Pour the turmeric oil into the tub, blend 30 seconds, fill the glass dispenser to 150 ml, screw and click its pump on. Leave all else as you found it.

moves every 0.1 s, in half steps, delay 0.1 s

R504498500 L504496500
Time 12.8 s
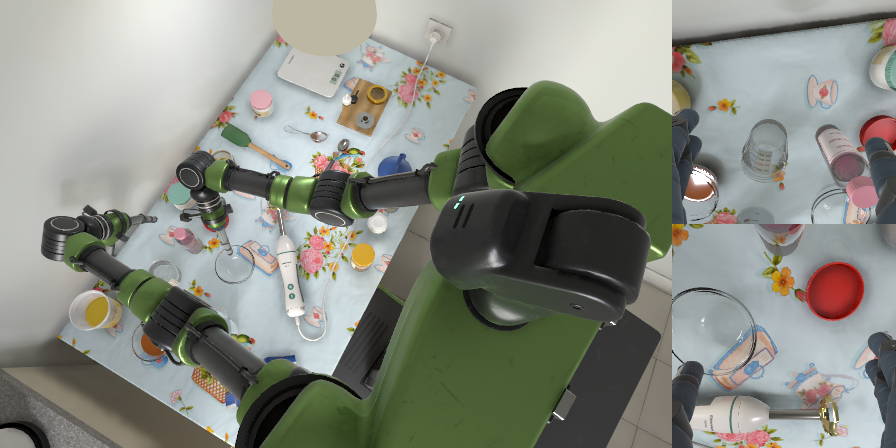C573 R430783336499600500474500596126t500425646i512574647m488574647e507712328 L372772323496600503566500575126t500575645i512426647m488426647e435699263

R504492500 L504492498
R504480500 L504482494500498502500
R504460502 L507470482498494504500
R506440504500502502500 L512454463496488506500
R513428513500508502500 L518444441495478510500
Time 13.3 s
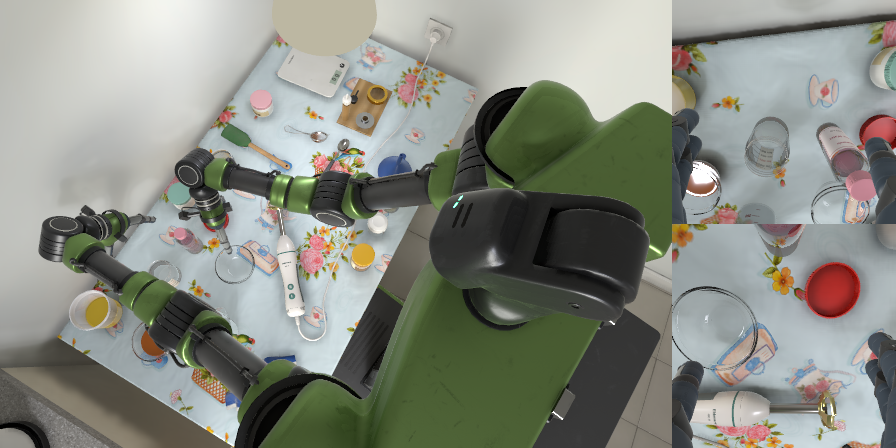C573 R430776336499600500474500597126t500425646i512574647m488574647e509713328 L372767319493600502562502578126t500575645i512426647m488426647e438704260

R524428524498516504500 L522438416495470514500
R537442540498526506500 L528436402493464518500
R546458555497534508500 L529436392491462519500
R552472565497540510500 L529438390491460519500
R555480569497542510500 L527440390491460519500
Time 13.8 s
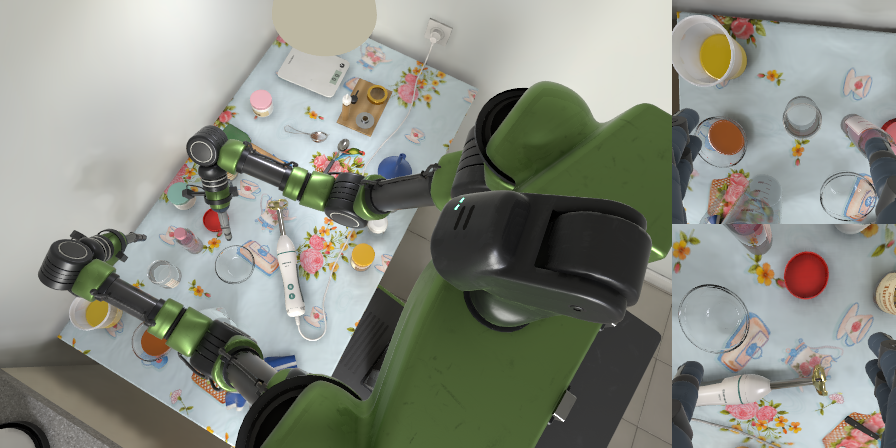C573 R438765347493600499497501600126t500425646i512574647m488574647e519719330 L378753297480598493537514592126t500575645i512426647m488426647e454720247

R563482566497542512500 L527442388491460519500
R570480563497540514500 L527446388489460519500
R584476559499540518500 L526452386489458517500
R598474556501538520500 L526458386491458515500
R610472551503536522500 L526464384491456513500
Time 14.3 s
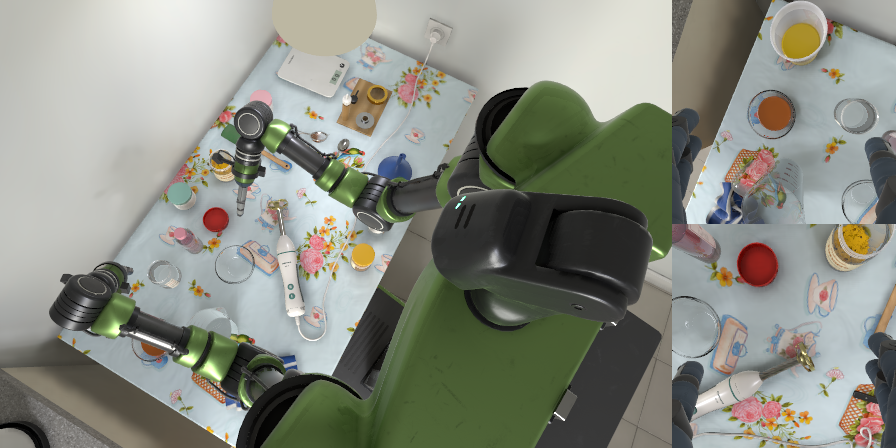C573 R453761360481598501525504597126t500425646i512574647m488574647e538728330 L382743274472594481508522597126t500575645i512426647m488426647e466728238

R615470548504536524500 L526468382491456513500
R617470546504536526500 L526470382491456513500
R617470546504536526500 L526472382491458511500
R617470546504536526500 L526472382491458511500
R617468546504536526500 L524472382491456511500
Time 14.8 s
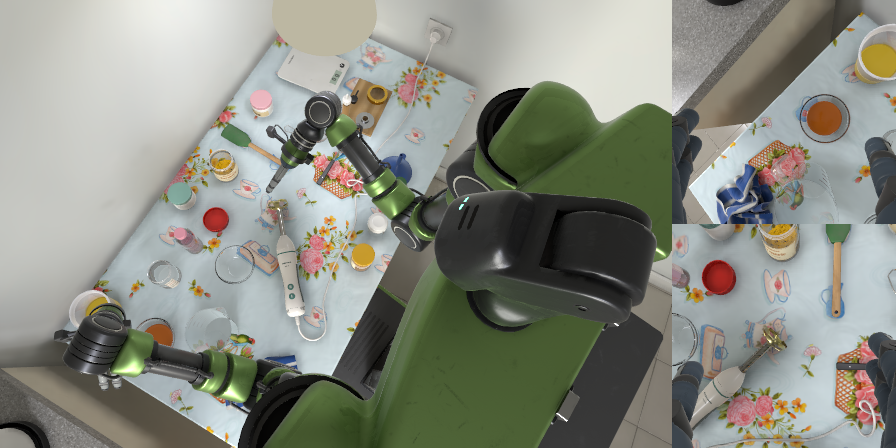C573 R481753372462592512552511585126t500425646i512574647m488574647e560733318 L389735244473590465470527591126t500575645i512426647m488426647e476731231

R617470546504536524500 L524472382491456513500
R615470546504536524500 L524472382493456513500
R615470546506536524500 L526474382493456511500
R615470546506534524500 L526472382491456511500
R615470546507534522500 L524472382491456511500
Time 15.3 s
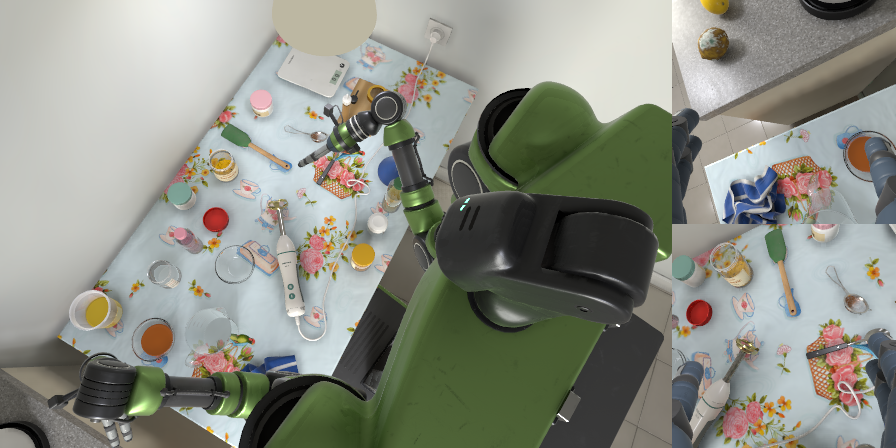C573 R504747382451583525569519570126t500425646i512574647m488574647e568733303 L394730220479586453442528576126t500575645i512426647m488426647e481732226

R614470551509534517500 L524472382491458511500
R612470555515534509500 L524472382491458511500
R608468559518534503500 L524472384491456513500
R604466561524534496500 L524472384491456513500
R604466563526534492500 L524474382491456513500
